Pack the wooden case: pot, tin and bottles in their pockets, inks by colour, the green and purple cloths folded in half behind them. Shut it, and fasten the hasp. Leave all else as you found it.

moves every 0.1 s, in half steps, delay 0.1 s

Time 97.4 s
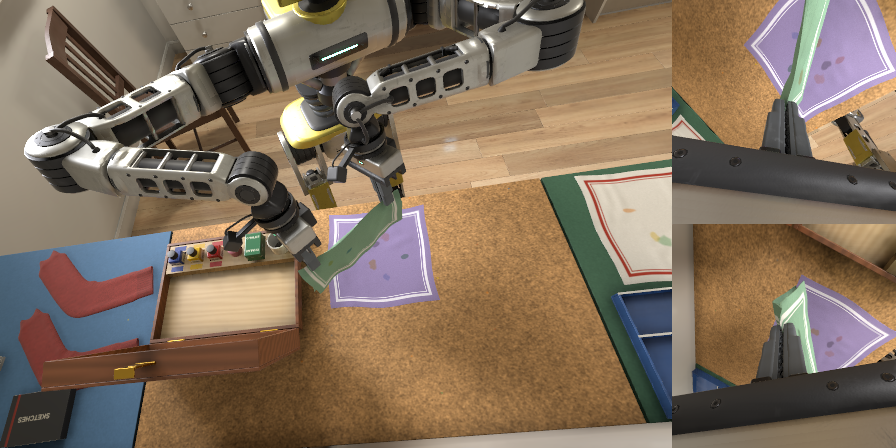C559 R469646313520595477437531572002e388586337 L505646344519595476438531572002e565586373

hold
hold
hold
hold
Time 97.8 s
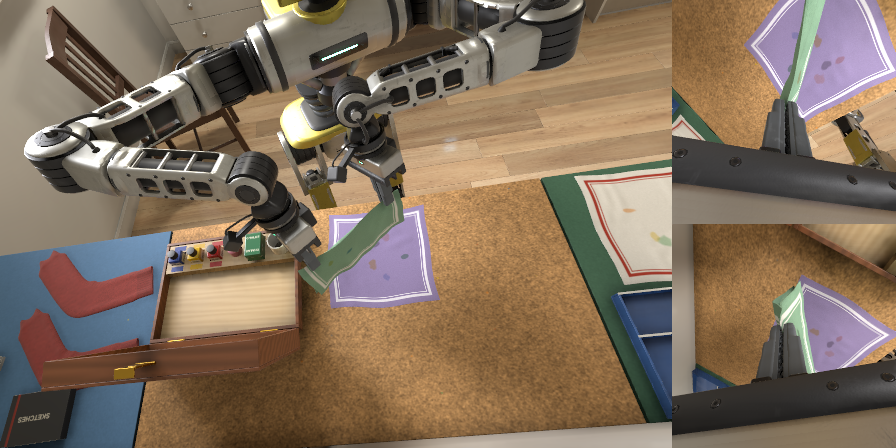C559 R469646313520595477437531572002e388586337 L505646344519595476438531572002e565586373

hold
hold
hold
hold
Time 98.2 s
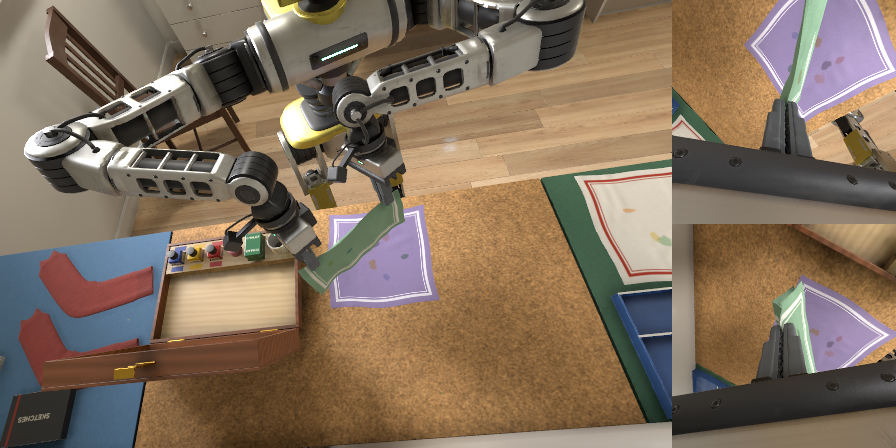C559 R469646313520595477437531572002e388586337 L505646344519595476438531572002e565586373

hold
hold
hold
hold
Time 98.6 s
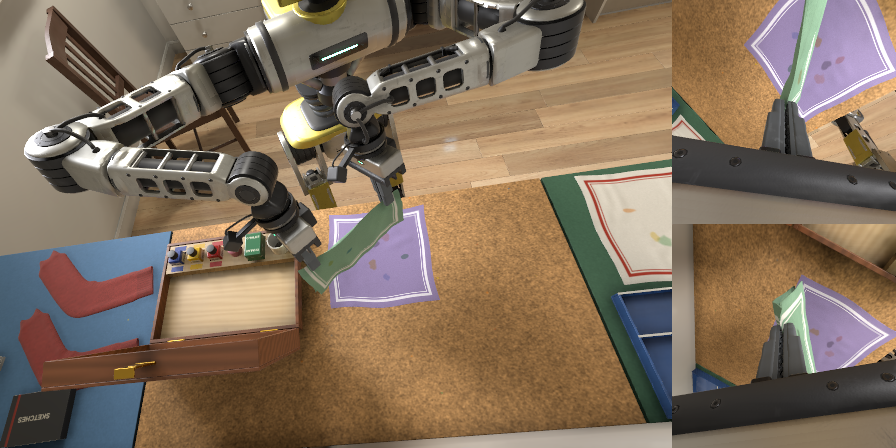C559 R469646313520595477437531572002e388586337 L505646344519595476438531572002e565586373

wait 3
B500500496
B500500487
B500500474
R497500500 B500500461
B500500449
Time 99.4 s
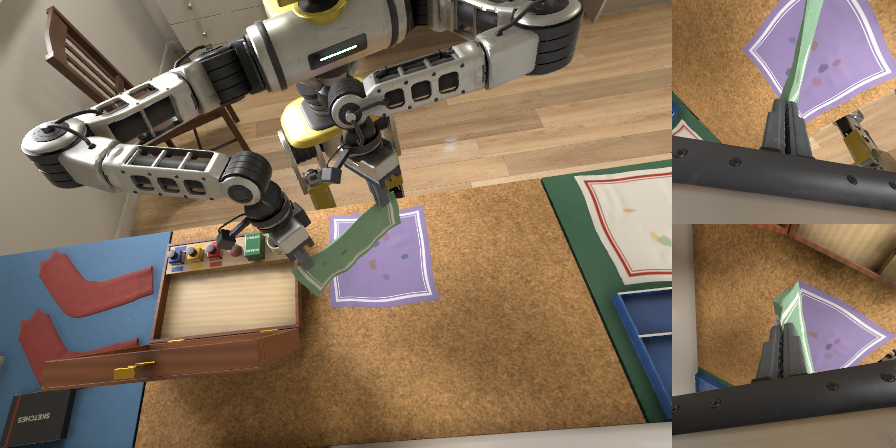C559 R465646314519595476440531574002e384586341 L502646343518595475441531574002e562586370

L497500500 B500500440
B500500433
R497500500500502500500 B500500428
B500500425
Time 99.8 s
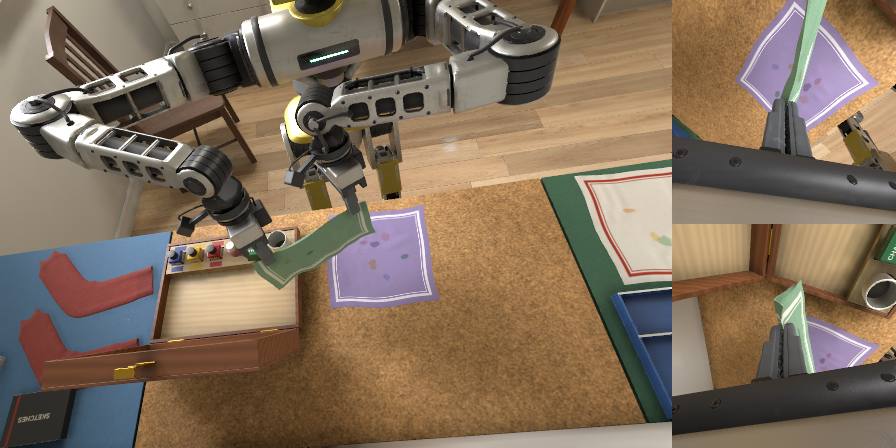C559 R445646317515595473454531583002e370586358 L486646340514595473455531584002e551586356

B500500424
B500500427
B500500432
B500500439
